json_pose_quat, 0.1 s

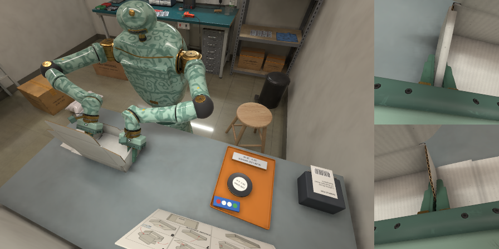R 598 -124 830, 65 0 -76, -1 -100 0, 2. L 588 117 822, 48 1 -88, -2 -100 -3, 10. Base. Camera 886 515 1534, -61 -24 -75, -34 94 -3
{"right": {"position": [0.598, -0.124, 0.830], "rotation": [0.000, 0.938, -0.004, 0.346], "gripper": 0.002}, "left": {"position": [0.588, 0.117, 0.822], "rotation": [0.010, -0.968, 0.012, -0.249], "gripper": 0.010}, "base": [0.000, 0.000, 0.000]}

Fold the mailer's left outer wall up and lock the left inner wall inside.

{"right": {"position": [0.594, -0.125, 0.827], "rotation": [-0.002, 0.939, -0.005, 0.345], "gripper": 0.042}, "left": {"position": [0.591, 0.118, 0.812], "rotation": [0.011, -0.967, 0.007, -0.254], "gripper": 0.007}}
